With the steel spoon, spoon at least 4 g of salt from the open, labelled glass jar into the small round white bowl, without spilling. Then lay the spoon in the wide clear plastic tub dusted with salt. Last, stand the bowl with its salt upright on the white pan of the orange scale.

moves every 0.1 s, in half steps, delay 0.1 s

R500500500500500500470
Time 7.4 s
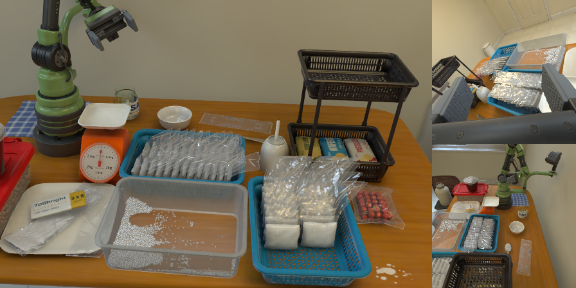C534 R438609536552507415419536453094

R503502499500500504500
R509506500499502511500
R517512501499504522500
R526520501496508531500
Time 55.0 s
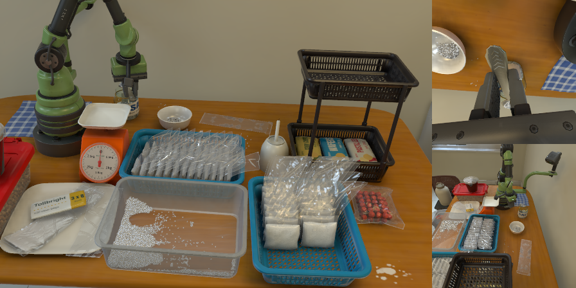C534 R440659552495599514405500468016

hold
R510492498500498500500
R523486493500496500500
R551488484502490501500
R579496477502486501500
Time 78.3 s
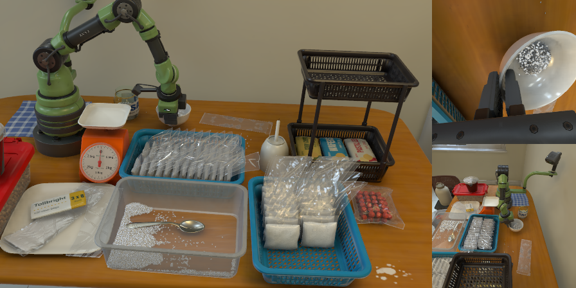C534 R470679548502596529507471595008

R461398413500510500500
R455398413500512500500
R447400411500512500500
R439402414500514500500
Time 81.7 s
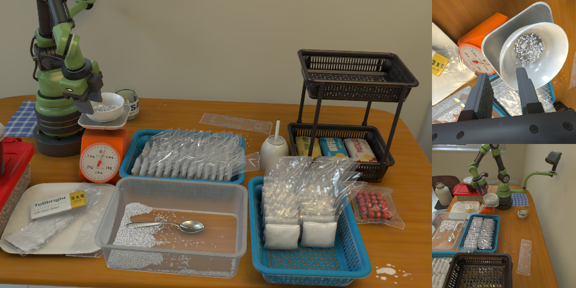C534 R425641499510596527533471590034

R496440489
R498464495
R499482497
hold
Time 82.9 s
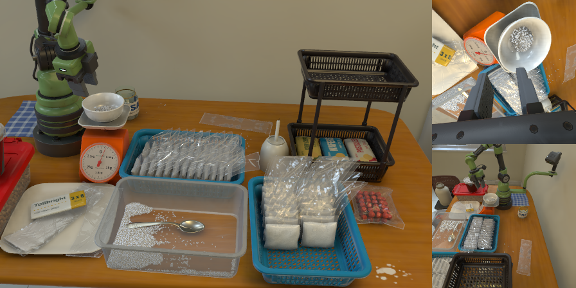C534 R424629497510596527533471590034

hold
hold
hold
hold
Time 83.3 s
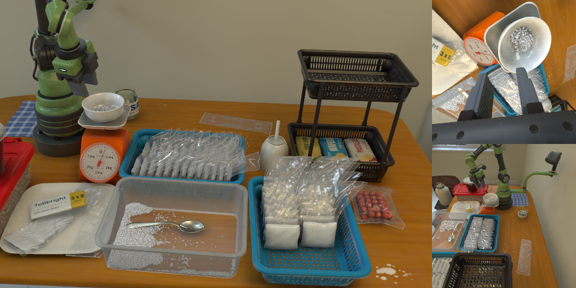C534 R424629497510596527533471590034

done
